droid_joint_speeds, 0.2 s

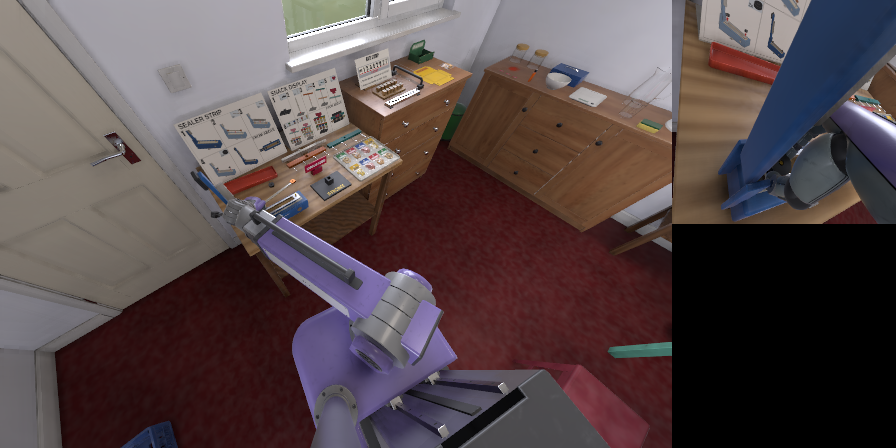R joints -28 81 44 -35 -56 70, 634 218 91, 10 7 -99, 89 -46 5, 22, tips 14 28 122, 23 65 122, 6 65 123, -9 31 78, -18 32 69. Torso joints 664. Base. Camera 19 142 831, 49 -23 -84, -43 -90 0

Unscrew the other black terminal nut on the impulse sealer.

[0.30, -0.03, -0.078, 0.88, 0.82, -1.78, 0.95, 0.005, 0.018, -0.008, 0.000, -0.018, -0.001, -0.005, -0.013, -0.006, -0.004, 0.000, -0.006, 0.000, -0.003, -0.011, 0.000, 0.000, 0.000, 0.00]
